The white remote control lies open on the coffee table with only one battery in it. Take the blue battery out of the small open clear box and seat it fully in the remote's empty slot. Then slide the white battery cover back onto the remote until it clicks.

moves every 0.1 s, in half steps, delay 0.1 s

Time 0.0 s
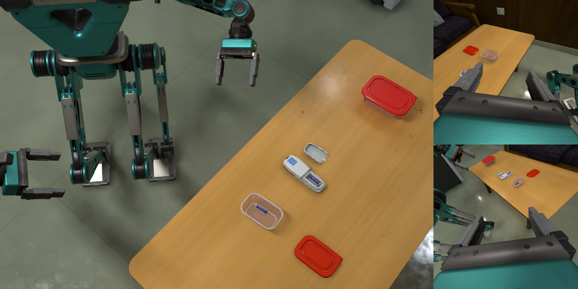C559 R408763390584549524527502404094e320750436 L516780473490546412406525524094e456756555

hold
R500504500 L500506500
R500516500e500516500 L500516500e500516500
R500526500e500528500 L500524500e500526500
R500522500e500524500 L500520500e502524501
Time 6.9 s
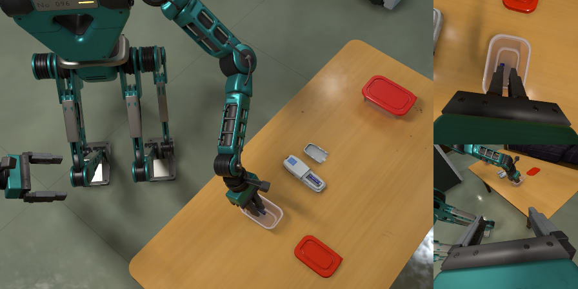C559 R408768390584549524527502404094e320754436 L534836399543588479442509419017e518760478

L501516504
L500518500
L501512503
L503506505
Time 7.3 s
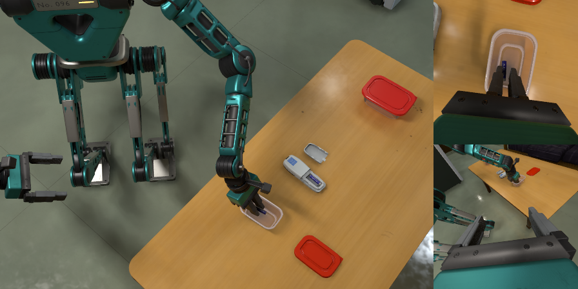C559 R408768390584549524527502404094e320754436 L534839400541589481441510420016e517761477

L503506505
hold
L503506505503500499483
hold
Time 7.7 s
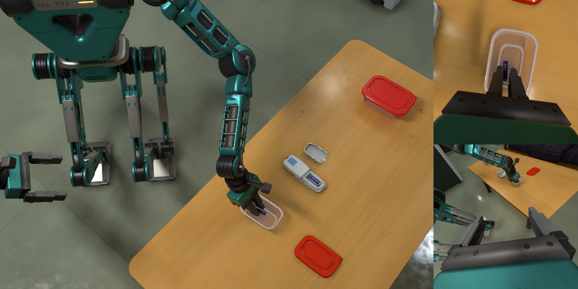C559 R408768390584549524527502404094e320754436 L534839400541589481441509420017e517760478

hold
hold
hold
hold
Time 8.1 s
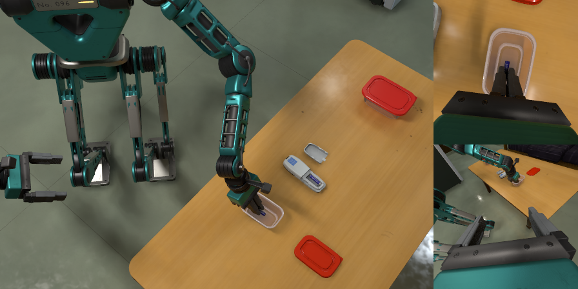C559 R408768390584549524527502404094e320754436 L534839400541589481441510420009e517760478

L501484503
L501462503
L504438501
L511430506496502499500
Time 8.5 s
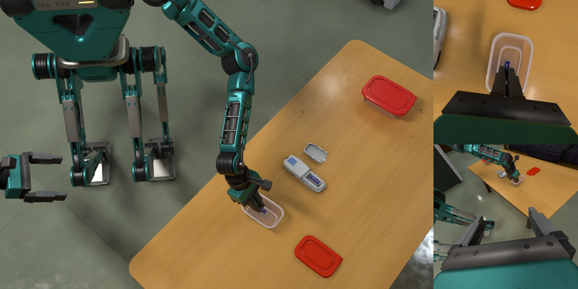C559 R408768390584549524527502404094e320754436 L534834401541589482441511420009e519759479

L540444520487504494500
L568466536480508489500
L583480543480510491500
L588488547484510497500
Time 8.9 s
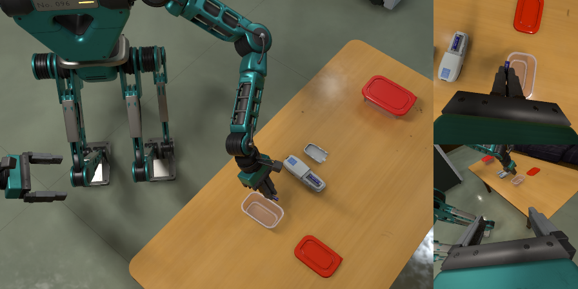C559 R408768390584549524527502404094e320754436 L545823406545584471438506422009e528750488

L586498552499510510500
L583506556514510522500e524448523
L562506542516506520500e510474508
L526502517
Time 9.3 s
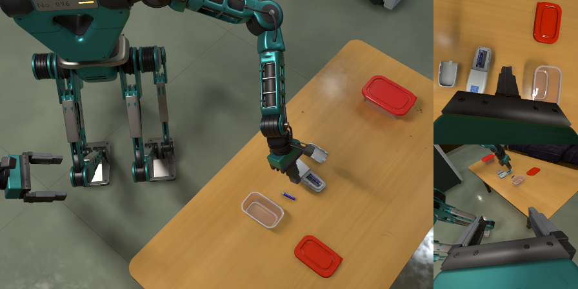C559 R408768390584549524527502404094e320754436 L564823418535589469433501426000e535738497

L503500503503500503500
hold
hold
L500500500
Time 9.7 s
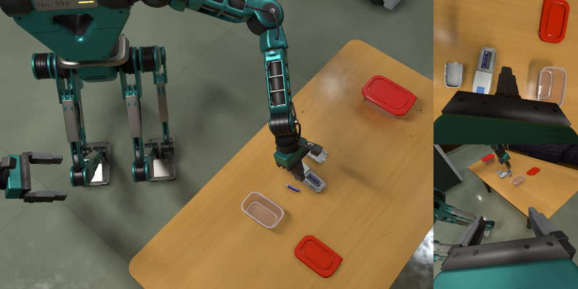C559 R408768390584549524527502404094e320754436 L565823419532590471432501426000e535737497

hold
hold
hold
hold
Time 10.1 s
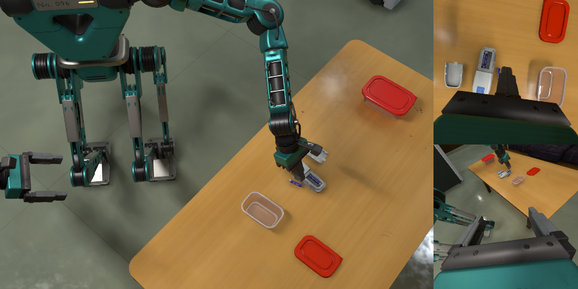C559 R408768390584549524527502404094e320754436 L565823419532590471432501426000e535737497

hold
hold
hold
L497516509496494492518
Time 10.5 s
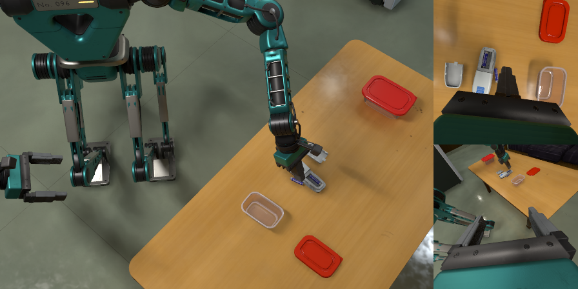C559 R408768390584549524527502404094e320754436 L565823419532590471432501426000e535737497

L491532520493486483500
L487540525493484478500
L487540525491482478500
L488534521491486482500
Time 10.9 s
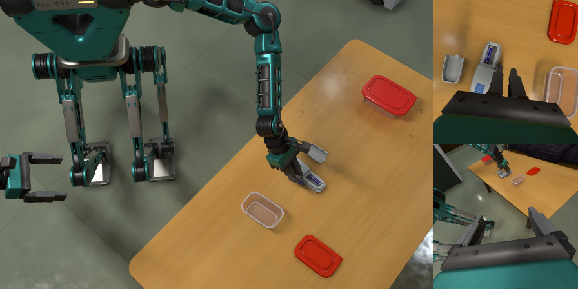C559 R408768390584549524527502404094e320754436 L563829423546584471440505420018e534741499

L493522515494490485500
L496510507
hold
hold
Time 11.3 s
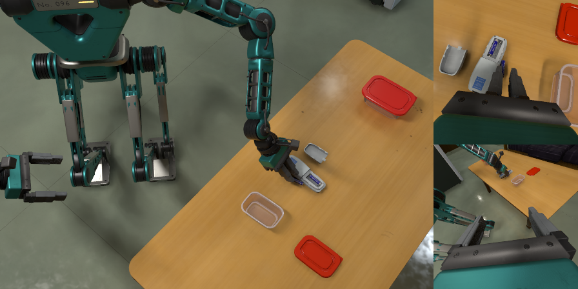C559 R408768390584549524527502404094e320754436 L562834426555579471446507416018e531747501

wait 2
L494508506500502500500
L488516511500506500500
L488520511500508500500
L494520506
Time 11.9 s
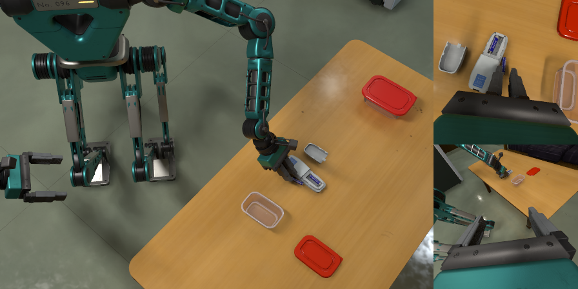C559 R408768390584549524527502404094e320754436 L560835427554579470444507417018e530747502

L499518502500502500500
L506512496
L511506493
L513502492
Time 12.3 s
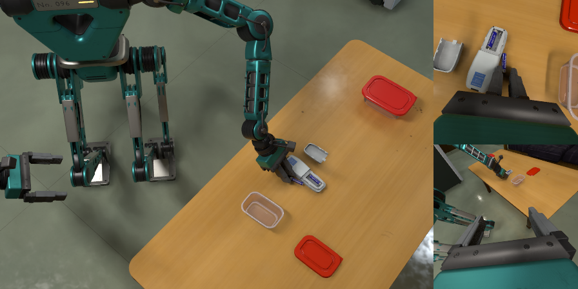C559 R408768390584549524527502404094e320754436 L560839427554579469442507419018e529749501

L515500492
L513500494500500500482
L508504496
hold
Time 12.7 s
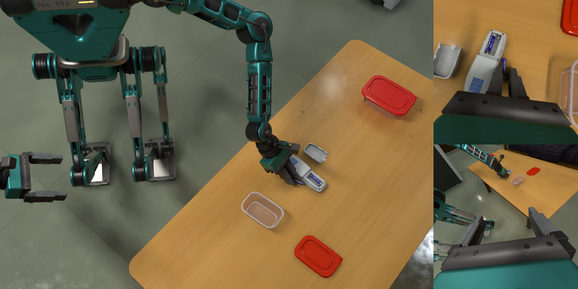C559 R408768390584549524527502404094e320754436 L563839426553579469442507419018e529750500

hold
hold
hold
L500482500
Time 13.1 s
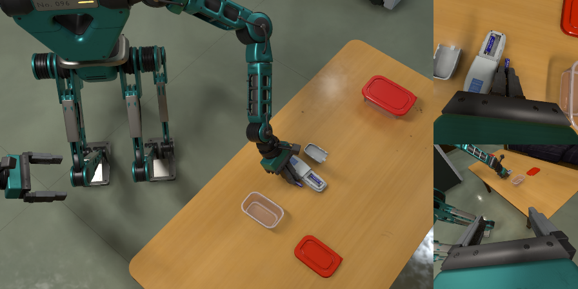C559 R408768390584549524527502404094e320754436 L563839426553579469442507419009e529750500

L504460499501500503500
L516454501505506510500
L527462507511512518500
L537476508514516526500
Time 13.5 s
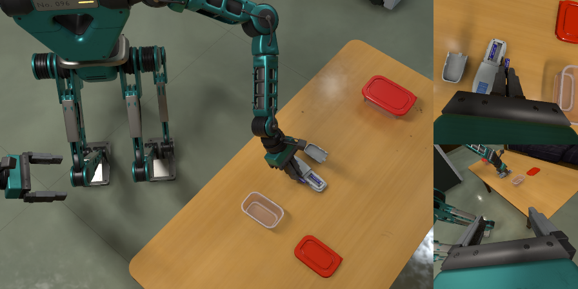C559 R408768390584549524527502404094e320754436 L565832426548582470439506421009e532743501

L544486508514516528500e512472489
L536492506511514525500
L522494503509510518500
L512498502505506510500
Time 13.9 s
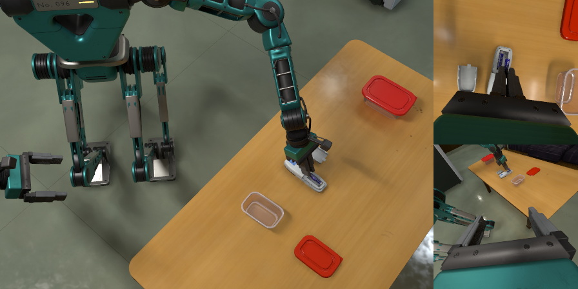C559 R408768390584549524527502404094e320754436 L574829428529592474430501428009e536736499

hold
hold
hold
hold
L501512498
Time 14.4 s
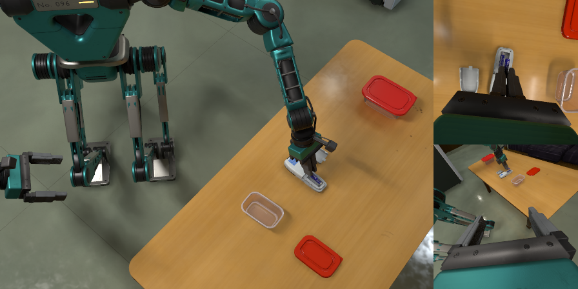C559 R408768390584549524527502404094e320754436 L574829428525593474429500429009e535736498

L503524497
L503524497
L503518497
L501516498
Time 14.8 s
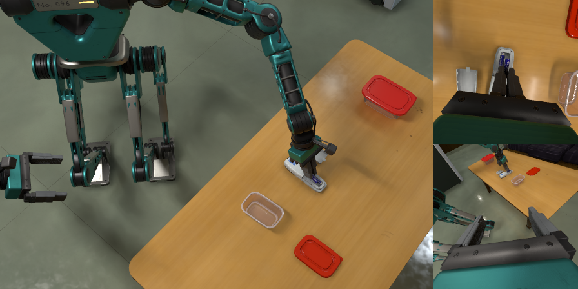C559 R408768390584549524527502404094e320754436 L575832427525593474429500429009e534740496

L503512499
L504506495
L506502494500500500510
L503500497500500500507
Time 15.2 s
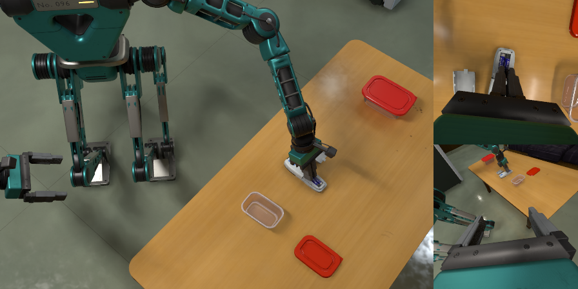C559 R408768390584549524527502404094e320754436 L576835427525593474429500429009e533743494

L501500498
hold
hold
hold
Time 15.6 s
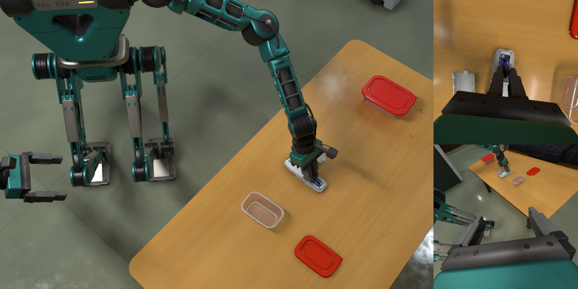C559 R408768390584549524527502404094e320754436 L576835426525593474429500429016e532743494

L501492503491500490500
L498486506483500482484
L495486509478500478500
L492490506474500476500
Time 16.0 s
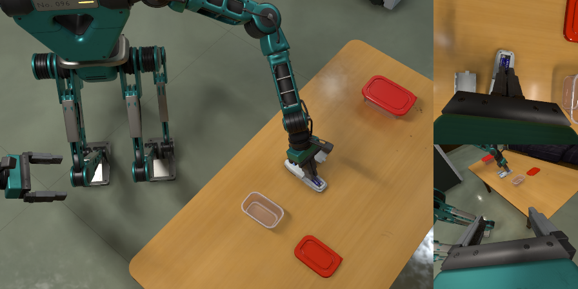C559 R408768390584549524527502404094e320754436 L576833427534588467429501429003e534740498

L490492505474500476500e486522552
L490494503473500474500e462560567
L496496507470500471500e434594577
L500496513469500468500e408610572
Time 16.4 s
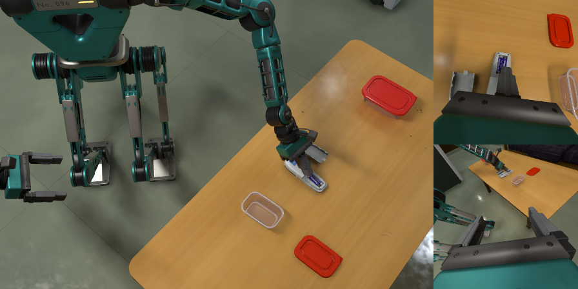C559 R408768390584549524527502404094e320754436 L573831428549571450429500430000e531745509

L501498515469498468500
L499498515472498471500
L503504510480498478500
L506512500489498488500
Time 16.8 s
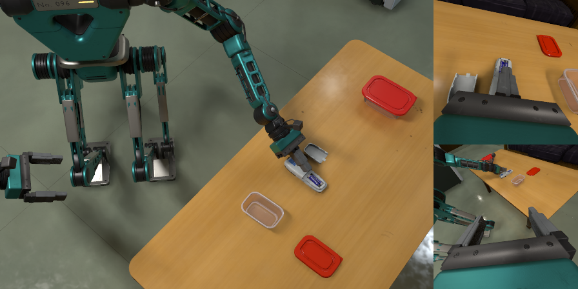C559 R408768390584549524527502404094e320754436 L573831430562547437429499430000e509768521

L507516492496498494500
L511512487
L510514489
L506516494
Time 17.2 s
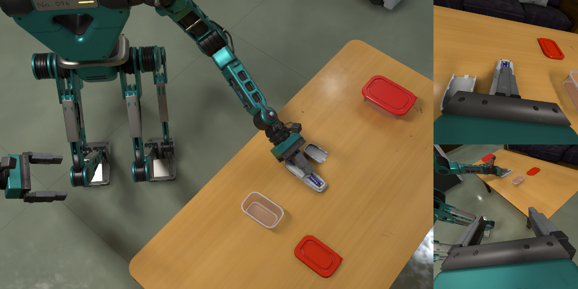C559 R408768390584549524527502404094e320754436 L575833429564542436429500429000e498776514

L501522498
L500528500
L497530501
L497530501
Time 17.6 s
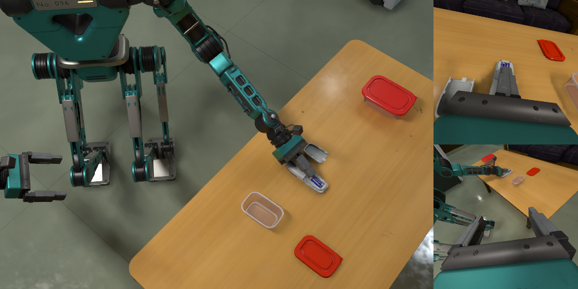C559 R407768390584549524527502404094e320754436 L577834427565540435429500429000e495779509

L497530501
L497530501
L499532502
L500532500
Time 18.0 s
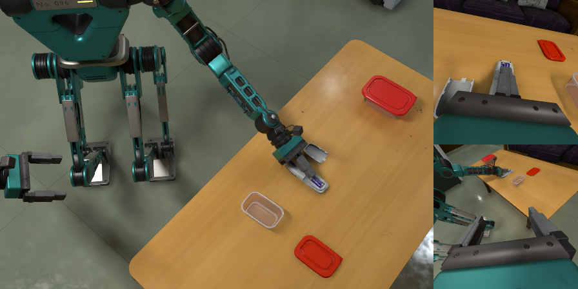C559 R407768390584549524527502404094e320754436 L577834427565540435429500429000e494779508

L497532501506500506500
L497530501508500507500
L502526494509500510500
L501528496514500515500
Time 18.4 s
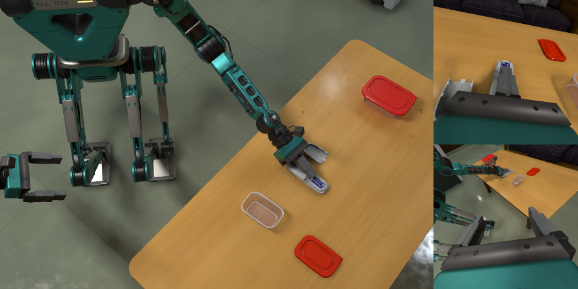C559 R407768390584549524527502404094e320754436 L577834426564542436429500429000e497778509

L499530504519500519500
L496530507522500522500
L496528507524500523500
L497528508524500523500
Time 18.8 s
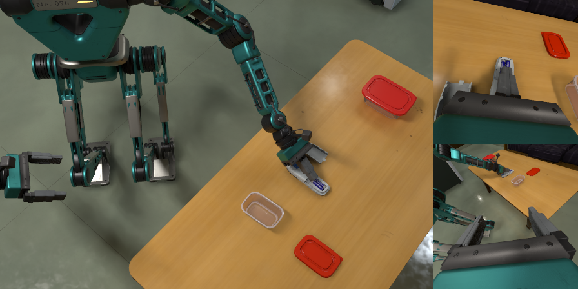C559 R407768390584549524527502404094e320754436 L578835425558557441429499430000e516764511

L499528510518498517500
L498526512510498508500
hold
hold
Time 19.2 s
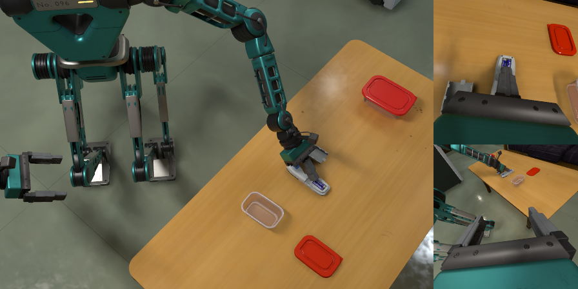C559 R407768390584549524527502404094e320754436 L579835425553565446429500429000e526754507

L494504511
L494486517505498504540
L504472537503496503540
L510468563503494503540
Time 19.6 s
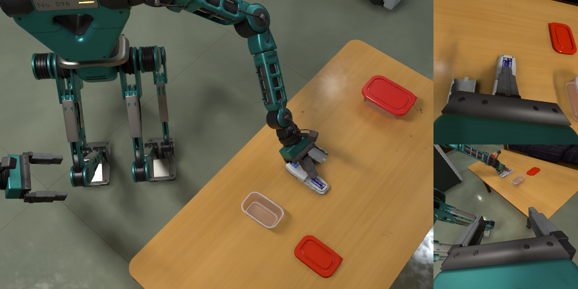C559 R408768390584549524527502404094e320754436 L578833428553567448430500429000e527751509

L513478585505492504540
L516486590505490504540
L516500577503492503540
L515512556501494503540
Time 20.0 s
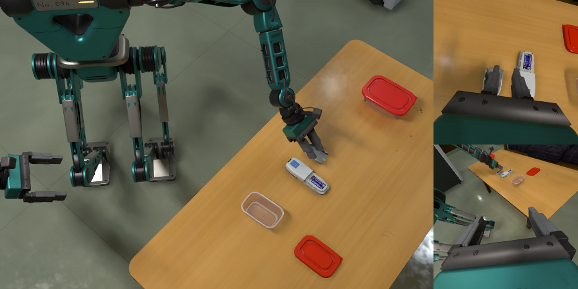C559 R408768390584549524527502404094e320754436 L581828446554570453434500424033e531739519

L513520530
L506522506
L503516499
L500506500502500501500
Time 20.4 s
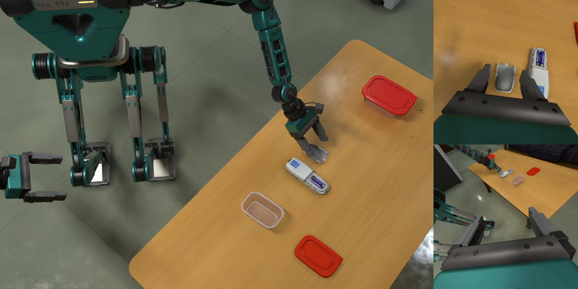C559 R408768390584549524527502404094e320754436 L583832451554570454436500423068e530740522

hold
hold
L498502499
hold
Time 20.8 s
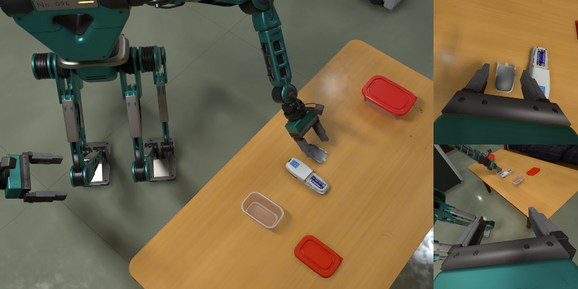C559 R408768390584549524527502404094e320754436 L583833451554571455436500423068e530741521

hold
hold
L500514500
L499526497
L499528496
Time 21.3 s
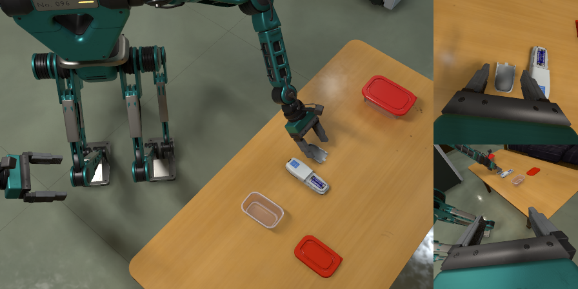C559 R408768390584549524527502404094e320754436 L583834451554571455436500423068e530742521

L499524497
L498514499
hold
L500500500
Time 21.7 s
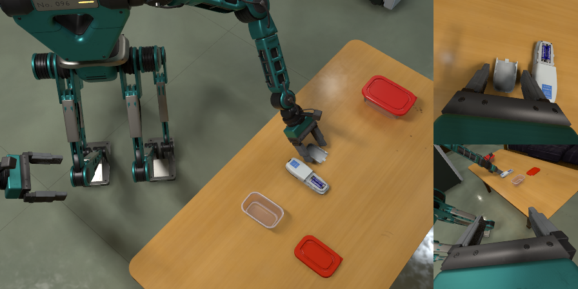C559 R408768390584549524527502404094e320754436 L583839450554571455436500423068e527747519

L500502500500500500460
L500500500500500500460
L500500500500500500460
L500500500500500500460
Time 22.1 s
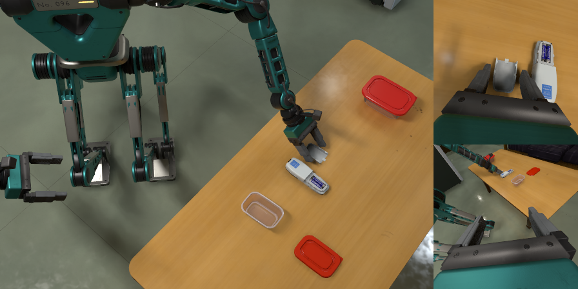C559 R408768390584549524527502404094e320754436 L583839450554571455436500423059e527747519

L500500500500500500460
L500500500500500500460
L500500500500500500490
L500500500500500500490
L500500500500500500490
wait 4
R513516498484494503476 L500480500
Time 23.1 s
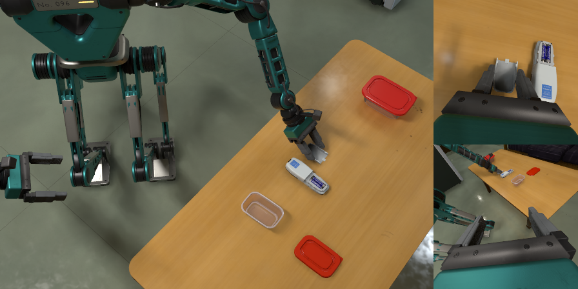C559 R408768390584549524527502404094e320754436 L583839450554571455436500423047e527747519

R529532495466486505500 L498458499499500502500
R544548494449478506500 L482448492496498511500
R552560490435472510500 L460448480493498521500
R556558491429468510500 L436450470490496535500
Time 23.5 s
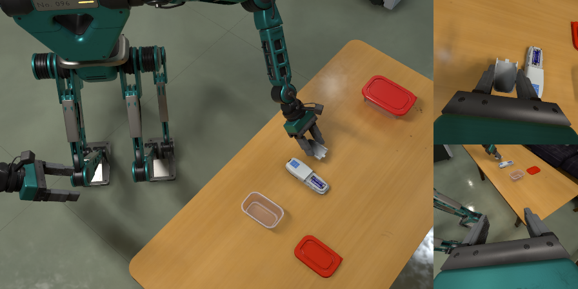C559 R415776389579559518539475412072e324755434 L580830449551573454437495423047e531738521

R555550493429466510500 L419454464489496545500e529416478
R544536496442470508500 L423464465491498539500e516444484
R533522496458476507500 L440474471492498531500e506472496
R528520497463480504500 L450474474493496527500e497494514
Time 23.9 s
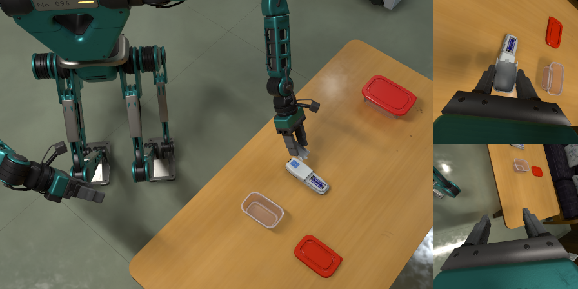C559 R426786387572570505560443444070e331757433 L564821442530581449444472422047e537722518

R530520498462478506500 L449472476492496529500e494504523
R536518500456472506500 L439466473491498533500e491508527
R540516499449468506500 L429462467489498539500e490512522
R546516501442464508500 L418456462488496542500e488518521
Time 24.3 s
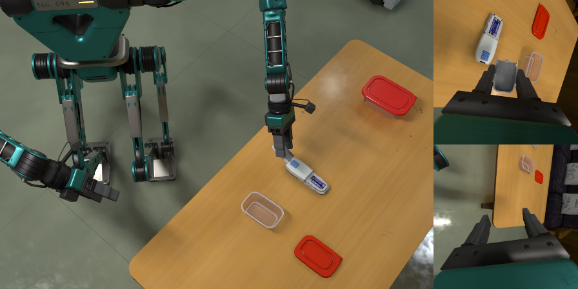C559 R433790387569573496570432478070e335758432 L552814436512582445454455423047e536722522

R552514503437460510500 L412452460488496547500e483536526
R555508506435456510500 L407448458487496551500e476556528
R556504509434454509500 L405446457486496552500e469572523
R557500513434454509500 L407444458487496551500e471566511
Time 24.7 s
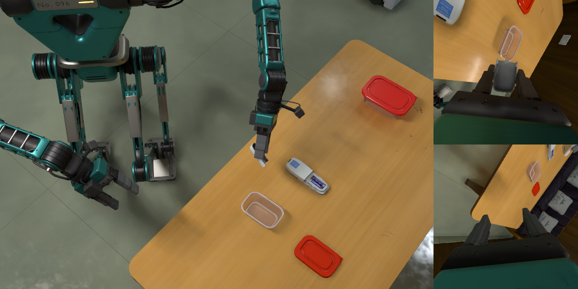C559 R445793388567572482573441534070e342757430 L532803427485576437477435427047e532730528

R557496517436454508500 L409444458487496551500e482546498
R556492521436454508500 L418452462489496545500e490530492
R559488526434454509500 L433458469490496537500e492524493
R559484531434456507500 L451468477491498527500
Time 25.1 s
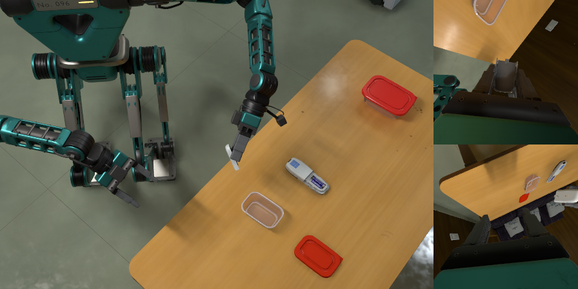C559 R456792391570566473558469576070e348756428 L515792419464562430502426433047e527740528

R557484536436456508500 L469480485494498517500
R558480541436454508500 L484490492499498510500
R557478545435454505500 L494496498
R555480550435456505500
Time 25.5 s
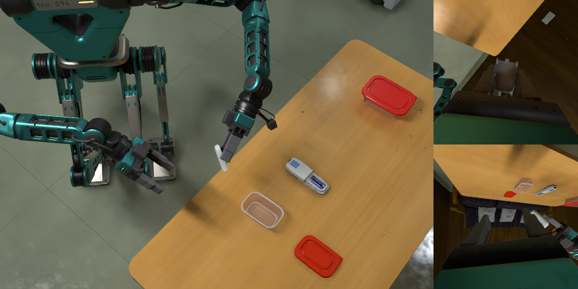C559 R471788400578553468522523595070e354753426 L507787415457553427515424436047e526743527

R553478556433456505500
R553482554437458504500e534486495
R555488548446464503500e541484497
R558498528463476502500
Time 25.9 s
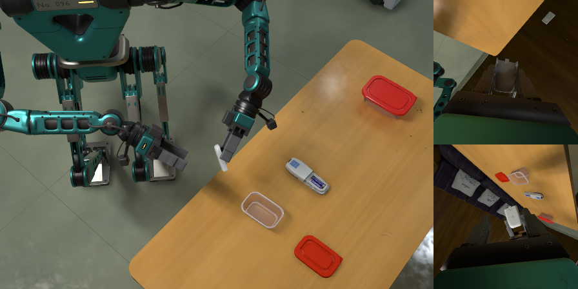C559 R483784412587541472492567574070e362751426 L507787415457553427515424436047e526743527

R559512505483488501500
R549518493494496500500
R534514493
R519508494
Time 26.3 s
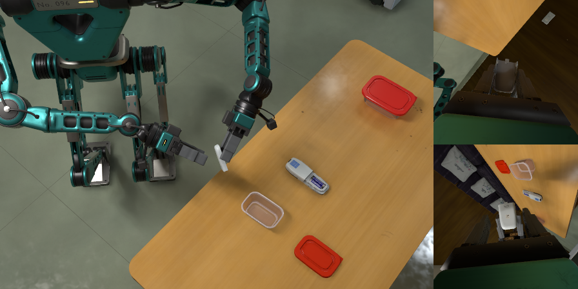C559 R495786414589538475485576563070e373750428 L507787415457553427515424436047e526743527

hold
hold
hold
hold
R511506498
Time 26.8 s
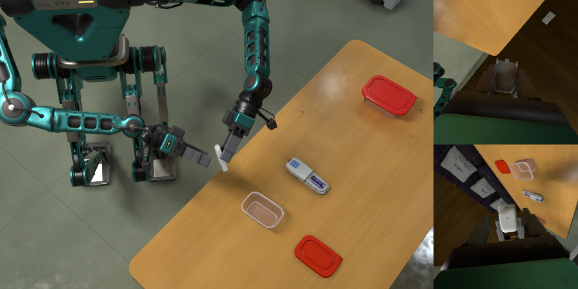C559 R497787413589538475486576563070e376750429 L507787415457553427515424436047e526743527

R523512493
R532512494
R530512491
R525512494
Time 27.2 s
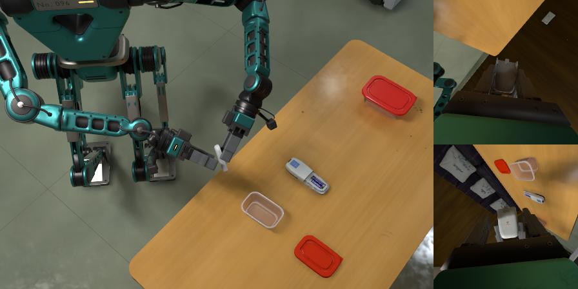C559 R502789412589538475486576564070e381750431 L507787415457553427514424436047e526743527

R518508496
R510504497
hold
hold
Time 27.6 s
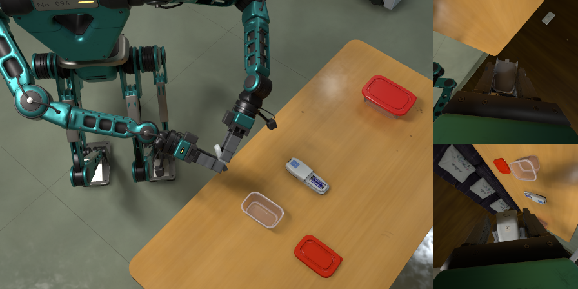C559 R505790411589538475486576564070e386749434 L507787415457553427514424436047e526743527

R500500500500498500460
R500500500500498500460
R500498500500500500460
R500498500500500500460
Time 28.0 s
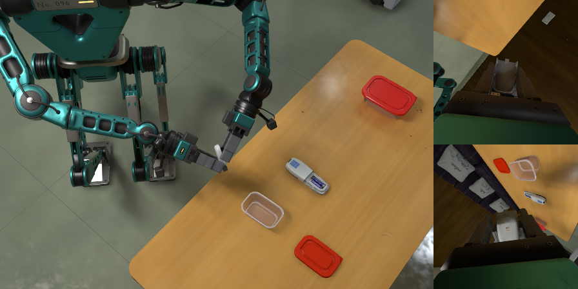C559 R505790411589538475485576563057e386749433 L507787415457553427514424436047e526743527

R500500500500500500460
R501500498500500500490
R500500500500500500490
R500500500500502500490
hold
